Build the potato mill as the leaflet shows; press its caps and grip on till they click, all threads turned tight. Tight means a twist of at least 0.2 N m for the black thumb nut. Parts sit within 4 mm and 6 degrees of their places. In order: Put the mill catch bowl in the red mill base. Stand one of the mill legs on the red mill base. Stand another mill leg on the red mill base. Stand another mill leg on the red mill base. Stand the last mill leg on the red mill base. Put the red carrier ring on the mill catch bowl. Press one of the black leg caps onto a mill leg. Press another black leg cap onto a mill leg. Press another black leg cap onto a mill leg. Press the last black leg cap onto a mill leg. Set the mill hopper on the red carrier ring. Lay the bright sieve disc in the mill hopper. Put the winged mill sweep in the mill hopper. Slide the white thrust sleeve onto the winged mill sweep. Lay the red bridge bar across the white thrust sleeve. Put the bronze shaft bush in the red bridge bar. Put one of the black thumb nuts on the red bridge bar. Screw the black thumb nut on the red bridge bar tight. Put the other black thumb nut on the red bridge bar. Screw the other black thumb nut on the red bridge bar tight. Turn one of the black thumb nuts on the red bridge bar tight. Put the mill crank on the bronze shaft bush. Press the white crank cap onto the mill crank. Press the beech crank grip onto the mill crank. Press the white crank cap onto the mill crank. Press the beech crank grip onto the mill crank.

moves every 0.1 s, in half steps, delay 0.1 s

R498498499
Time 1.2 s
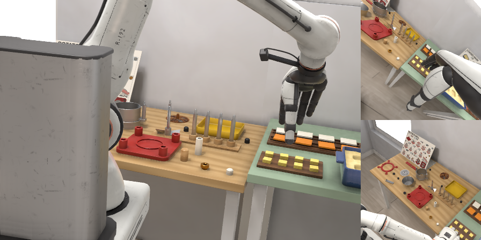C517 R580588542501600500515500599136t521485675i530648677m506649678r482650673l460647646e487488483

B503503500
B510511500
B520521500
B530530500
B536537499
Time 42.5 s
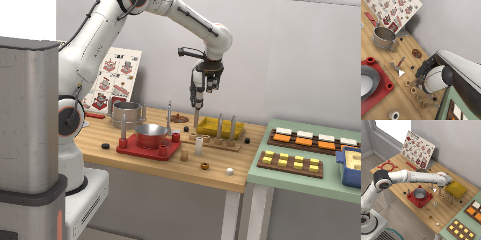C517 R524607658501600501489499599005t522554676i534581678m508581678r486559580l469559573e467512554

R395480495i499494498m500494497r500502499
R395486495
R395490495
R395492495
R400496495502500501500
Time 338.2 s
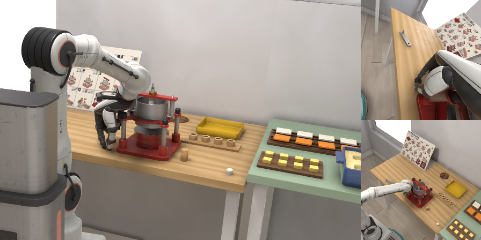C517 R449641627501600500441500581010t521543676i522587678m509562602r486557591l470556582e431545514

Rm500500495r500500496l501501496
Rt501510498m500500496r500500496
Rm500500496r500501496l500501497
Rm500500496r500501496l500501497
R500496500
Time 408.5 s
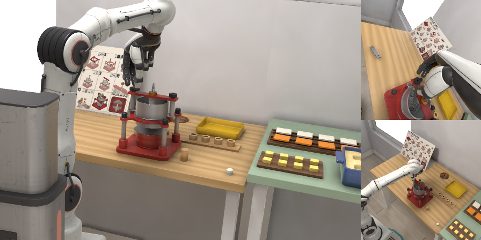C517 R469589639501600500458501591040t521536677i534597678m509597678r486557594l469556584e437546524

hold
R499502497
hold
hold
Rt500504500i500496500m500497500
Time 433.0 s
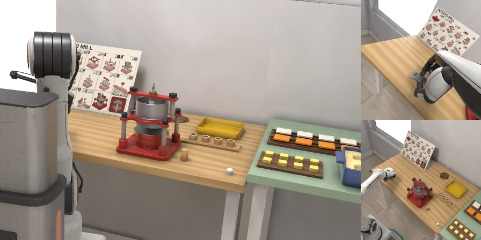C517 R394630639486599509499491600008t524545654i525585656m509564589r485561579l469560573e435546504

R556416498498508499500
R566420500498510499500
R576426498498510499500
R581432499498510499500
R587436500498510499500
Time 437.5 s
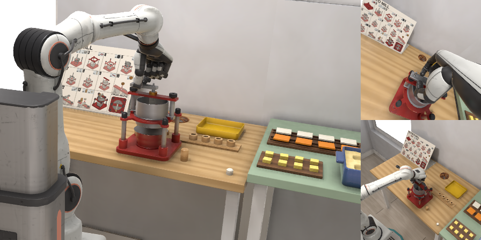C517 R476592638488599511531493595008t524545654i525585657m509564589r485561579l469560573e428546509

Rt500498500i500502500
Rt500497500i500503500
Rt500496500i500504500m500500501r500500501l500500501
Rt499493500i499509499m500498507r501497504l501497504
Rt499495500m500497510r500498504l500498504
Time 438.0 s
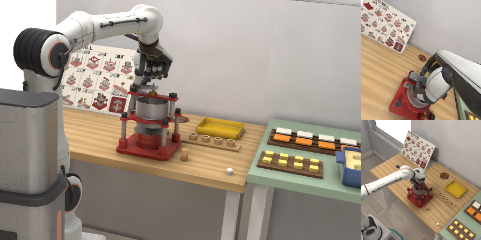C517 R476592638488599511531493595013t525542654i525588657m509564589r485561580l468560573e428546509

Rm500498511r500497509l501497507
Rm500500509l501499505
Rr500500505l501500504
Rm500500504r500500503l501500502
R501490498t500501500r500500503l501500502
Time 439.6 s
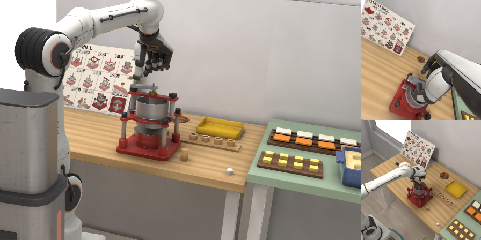C517 R476585638488599511531493595020t524538655i524596657m509561606r486557594l470555584e429546510

Rt500461519i507544516m498558565
Rt498460509i508532507m501575553
Rt498475500i507518499m502560523
Ri504506498m502535503
Rt499495499
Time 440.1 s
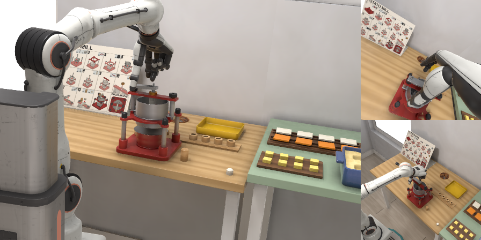C517 R476585638488599511531494595129t523489677i532645678m508634679r486557594l470555584e429546510

Rm500508500
hold
hold
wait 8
R524490486t500510501i500499499m500494500
R550482468498502499500t500516501i500493499m500489500
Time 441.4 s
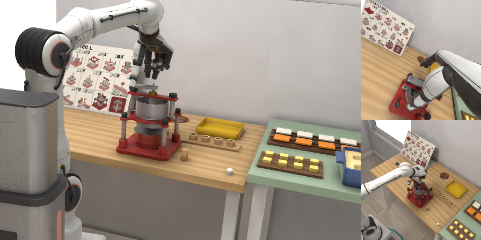C517 R476585638488599511532493595136t522485675i533643679m509649678r486557594l470555584e429546510

R573486453496502498500t500515501m500489500
R583498448497502496500t500512500i501496498m500488500
R591508443497504496500t499513500i501494499m500488500
R594514440495504497500t499513500i500489500m500488500
R592520441495502497500t500512500i500488500m500488500
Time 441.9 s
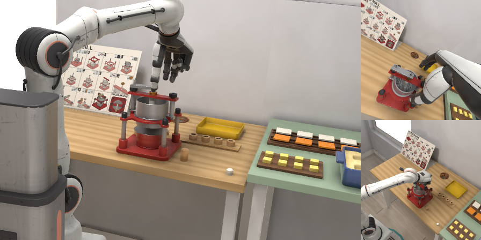C517 R496583626490599510533494594105t522506677i534633678m509632678r486557594l470555584e428546512

R593526443496502495500t500510500i500488500m500488500
R590532444496504495500t500509500i500489500m500488500
R587536445494504494500t500509500i500488500m500488500
R587542445494504494500t500508500i500488500m500488500
R584548446t500508500i500488500m500488500
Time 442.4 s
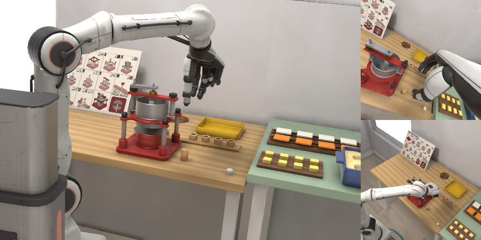C517 R520591610493600507535496593068t521523677i534613678m509612678r486557594l470555584e434545517

R581556448496502495500t500502500i500495500m500495500
R577564451496504495500t500502500i500495500m500496500
R567570457496504495500t500503500
R561580460494504494500t500504499i500497499m500496499r500500499
R550586468t500501500i500499500m501500500r500500501
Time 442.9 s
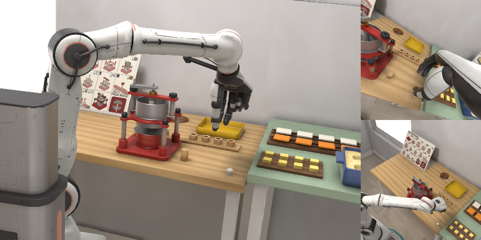C517 R542607597496600504538498593050t521530677i534601678m509601678r486557594l470555584e443546521

R537590475496502495500t500501500m500501500
R523586483497504494500
R511572492
R505552496497502496500
R501534498
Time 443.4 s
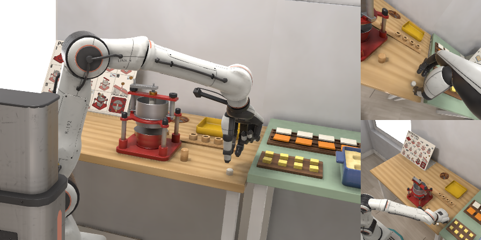C517 R552629591499600501540500592047t521532676i534600678m509601678r486557594l470555584e449547522

R497516501
hold
hold
hold
hold
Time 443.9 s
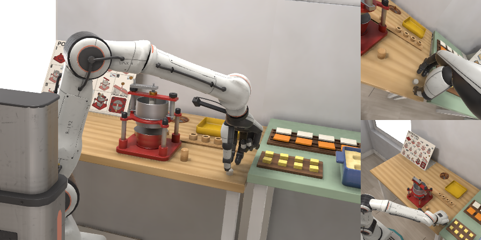C517 R553634591500600500541500591047t521532676i534600678m509601678r486557594l470555584e450548523

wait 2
R498506499t500505500i500495500m500495500
R498516499501500498500
R498522499m500495500
R498522499t500505499i500497499m500497499r500500499l500500499
R498518499t500501500i500499500m500499500l501500500
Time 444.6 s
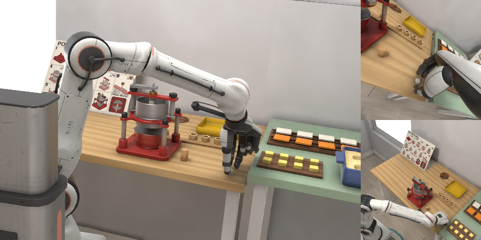C517 R552638591500600500541500591037t521537676i534595678m509595678r486557594l470555584e450548523

R498514499
Ri500501500l500500501
hold
R500498500
hold
Rt500502500i500498500m500497500
Rt500505500i500496500m500495500
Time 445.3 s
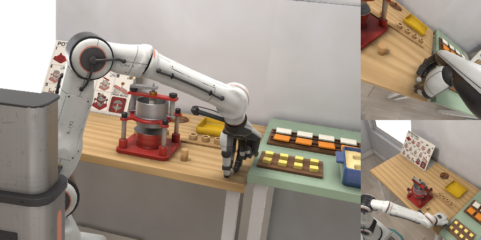C517 R553641591501600500540500591036t521538676i534595678m509595678r486557594l469555585e451548523

Rm500495500
Rt500504500i500496500m500495500
Rt500504500i500496500m500495500
Ri500496500m500495500
Rt500504500i500496500m500495500
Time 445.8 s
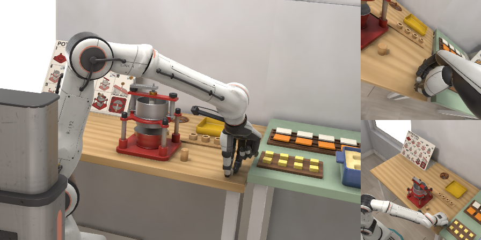C517 R553641591501600500540500591023t521544676i534589678m509588678r486557594l469555585e451548523

Rt500504500i500496500m500495500
Rt500504500i500496500m500495500
Rt500499500i500496500m500500499
Rt500501500i499500500m500499499
Rt501514496i499495498m500493497r500500498l501500498
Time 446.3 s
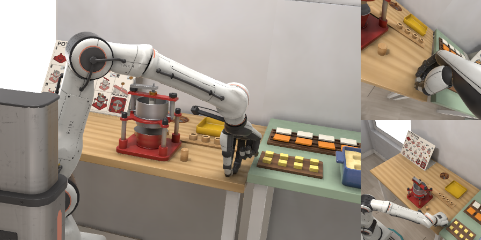C517 R553641591501600500540500591015t522547677i534584678m509582678r486557594l469555585e451548523

Rt502525492i498491497m500488496r500500496l501501496
Rt502522493m500490496r500500496
Rt502523492i498489496m499489495r500500496l501501496
Rr500500496l501501497
Rt501523492i498488496r500501496l501501497
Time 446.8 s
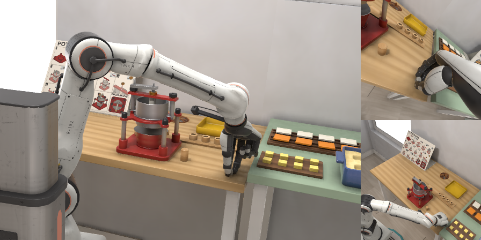C517 R553641591501600500540500591011t522550676i533584678m509581678r486557589l470556581e451548523

Rr500501496l500501497
hold
R498494499r500501496l500501497
R497470501
R494440503r499501497l500501497
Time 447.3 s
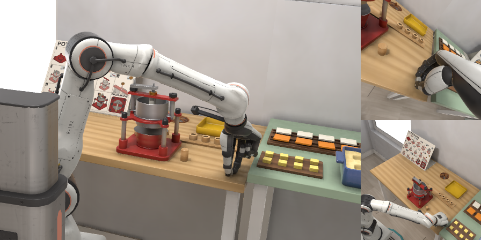C517 R553640591501600500540500591011t522550676i534584678m508580678r486558584l470558576e451548523

R486416508t502525491i498487495m500489495r499501498
R478406515r499502498l500501498
R467404523t502528490i497485495m499487494
R457406529t503531488i496484494m499486493r500502499
R447412535t503532487
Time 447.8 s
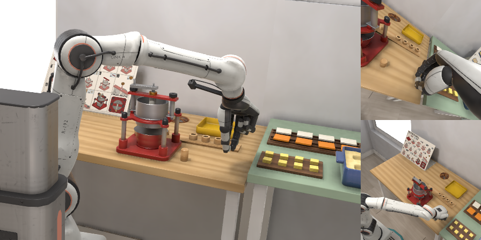C517 R548619594501600500541499591010t522550676i534583678m509580678r485560580l469560572e444546521

R439416540i496482493
R433426543
R428430547
R427436547
R426442548
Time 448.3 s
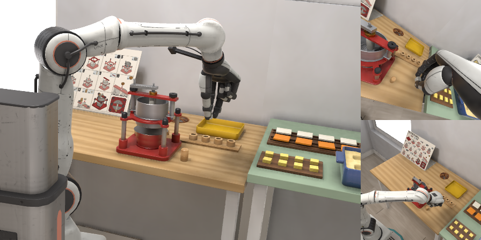C517 R531598604501600500541499591009t522552676i534585678m508579677r486561580l469560572e435545518

R421446553
R418450553
R417456552
R418462553
R416466554
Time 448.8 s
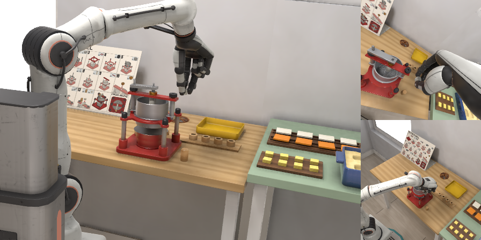C517 R510584618501600500541500591009t522552676i534585678m508579677r486561580l469560572e431545514

R419474552t502530488m500488494
R429484546
R443496537
R459508525
R473512515
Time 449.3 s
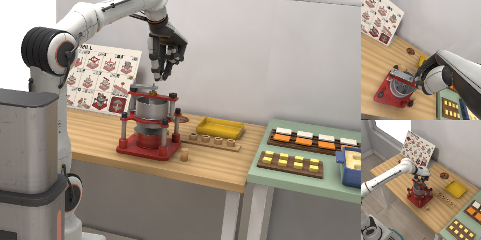C517 R489578631501600500541500591009t522551676i534585678m509579677r486561580l469560572e431545514

R487508507
hold
R501500498501500503500
hold
hold
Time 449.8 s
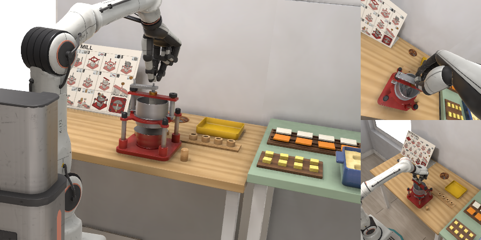C517 R486580634500600500541500591009t522551676i534585678m509579677r486561580l469560572e431545514

hold
hold
R501502498
R503504495503500499500
R505506496
R502508496
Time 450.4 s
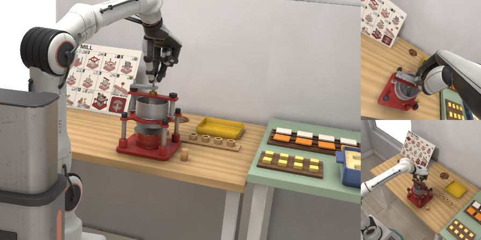C517 R486581633500600501541499591009t522551676i534585678m509579677r486561580l469560572e430545513

R501512498
R501510498t501530488i497481492m499489495
R501508498
R500510500
R500510500
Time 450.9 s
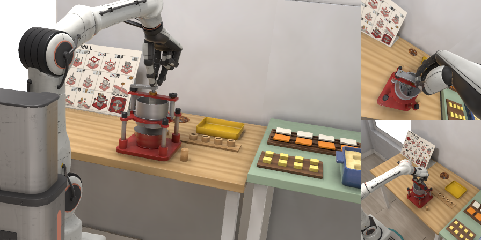C517 R486584633500600501541499591009t521552676i535584678m508579677r486561580l469560572e430545512

R498510499
R500514500
R500518500
R501518498
R501518498499500502500
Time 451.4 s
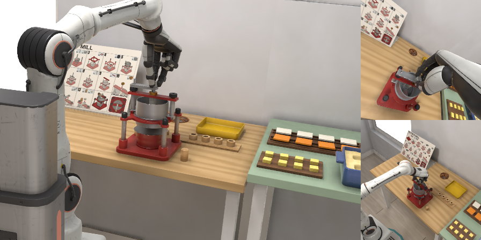C517 R486585633501600502541498591008t521552676i535584677m508579677r486561580l469560572e429545512

hold
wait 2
R500512500t502523492i496486495m500492497
R500506500t501508498i499495499m500497499
R500502500t500499500i500501500m500501500
R501498498t500499500m500501500
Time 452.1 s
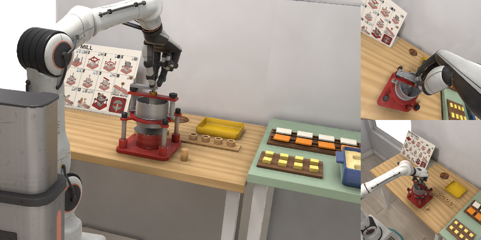C517 R486584633500600502541498591009t521551676i535584678m508579677r486561580l469560572e429546511

Rt500499500i500502500m500502500
Rt500499500i500502500m500502500
R500498500t500495500i500505500m500508500r500499502l500499502
Rt500491500i499509500m501513500r500500505
Rr500498505l501497507
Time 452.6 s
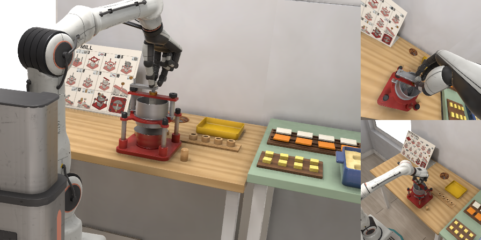C517 R486584633500600502541499591017t521548676i535588678m508583677r486561580l469560573e430546512

Ri499503500m501505500r500495506l502496506
R501496498t501497500m500502500r500497506l501498507
R501472498t501494500i500503500m500504500r500498505l501499506
R505448496i500503500l500501504
R523434483r500500503l500500502
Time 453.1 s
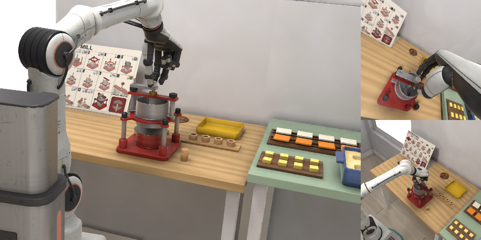C517 R486582633500600502541499591036t521538676i534595678m509595677r486557590l470555582e430545512

R547440469
R566460454r500501502
R577486446r500501502
R574524447
R567554452498500499500
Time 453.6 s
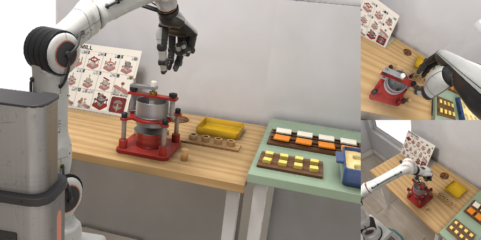C517 R499570624500600502541498591042t522535676i534598678m509598677r486557593l469556584e432545516

R551576464
R539588471
R528596479498500499500
R520598484
R516602488
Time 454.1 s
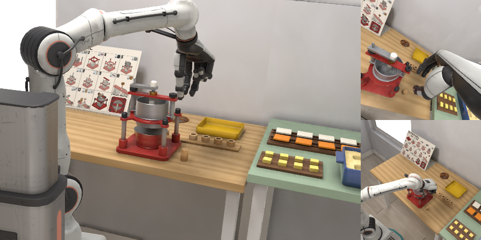C517 R513590615500600501540499592042t522534676i534598678m509598677r486557594l469556584e430545514

R512600491498500499500
R507596492
R505592496
R502580496
R499566497
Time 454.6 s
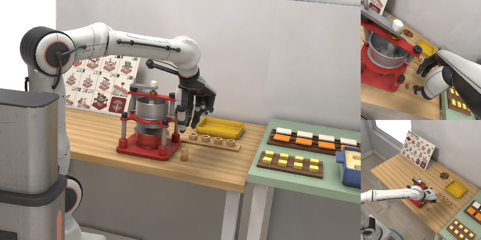C517 R516616613499600500540500592042t522534676i534598678m509598677r486557594l469556584e430545514

R498548499
R500532500
R501514498499500497500
hold
R498498499
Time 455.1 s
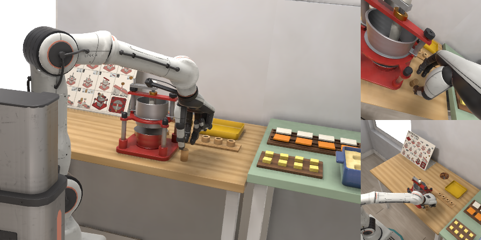C517 R517629613500600500540500592042t522534676i534598678m509598677r486557594l469556584e431545515

hold
hold
R498510499
R498520499
R498526499
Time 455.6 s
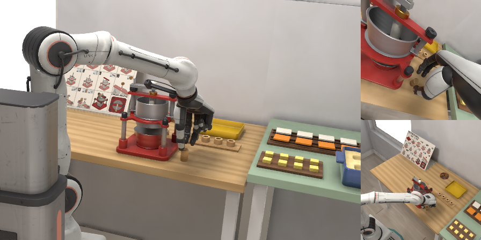C517 R516630613500600500540500592042t522534676i534598678m509598677r486557594l469556584e431545515

R498524499
R499522497
R501516498
R500508500
hold
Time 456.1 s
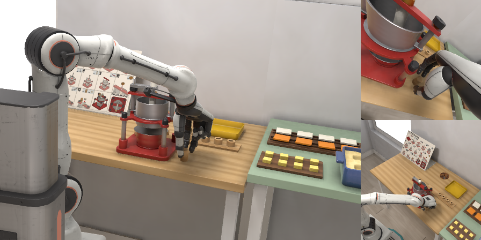C517 R516636613500600500540500592042t522534676i534598678m509598677r486557594l469556584e432545516

R498500499
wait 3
Rt500504500i500496500m500496500
hold
Ri500496500
Rt500503500i500496500m500496500
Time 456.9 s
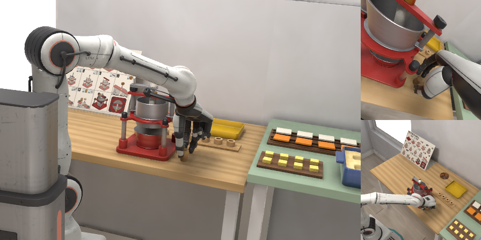C517 R516636613501600500540500592035t522538676i534594678m509594677r486557594l469556584e432545516

Rt500503500i500496500
Ri500496500m500496500
Rt499503500i500496500m500496500
Rt499503500i500496500m500496500
Rt500504500i500496500m500496500
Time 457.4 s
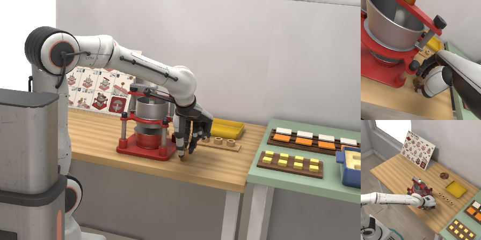C517 R516636613501600500540500592025t521542676i534588678m509589677r486557594l469556584e432545516

Rt500504500i500496500m500496500
Rt500504500i500496500m500496500
Rt500499500i499495500m500501500
Rt501506498i499497499m500498499r500500499l501500500
Rt502520494i498492497m500492496r500500496l501501497
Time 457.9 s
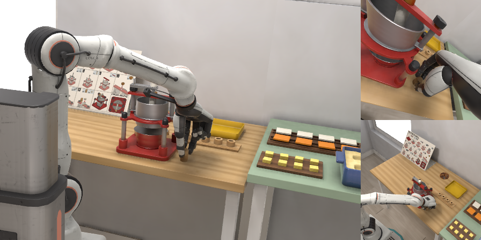C517 R516636613501600500540500592020t521544677i534583678m509586678r486557594l469556584e432545516

Rt503525492i498491496m500489496l501501496
Rt502523493i498490496r500500496
Ri498489496m499489495r500500496l501501497
Rr500500496l501501497
Rr500501496l501501497
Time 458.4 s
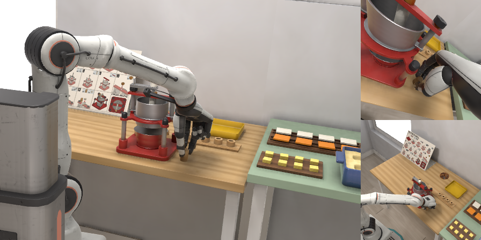C517 R516636613501600500540500592016t522547676i534583678m509585677r486557588l470557579e432545516

Rr500501496l500501497
hold
R500484500m500489495r499501496l500501497
R500458500
R500430500t502525492i497488496m500488495r499501497l500501497
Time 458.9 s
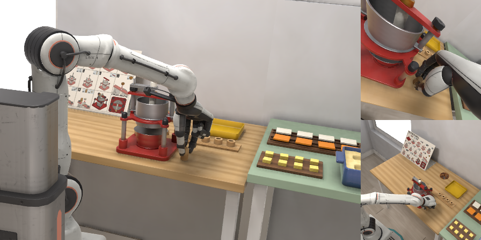C517 R516634613501600500540500592015t522547676i534583678m509585677r486559582l470559574e431545515

R497410501t502527490i497487495m499487494r500502498
R496400503t502529490i497486495m499486494
R494398503t502531488i497484494m499484493r500502499
R493398505
R490394506
